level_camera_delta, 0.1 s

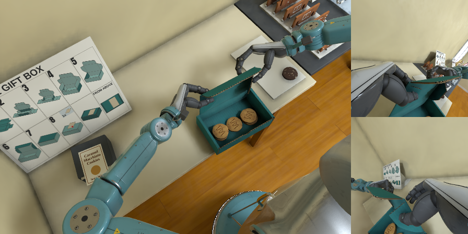R 180 741 474, -54 41 -74, -80 5 60, 37, tips 14 20 124, 21 72 126, 4 73 125. L 54 742 407, 88 41 23, 27 -5 -96, 3, tips 14 -29 124, 22 -48 125, 4 -47 125. Base. Camera 900, -6 91 41, 100 6 0

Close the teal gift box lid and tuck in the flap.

R498500500500500500495t501500500i500494500m500495500 L502500500500500500497t499484495i498509496m501505497 B500500500
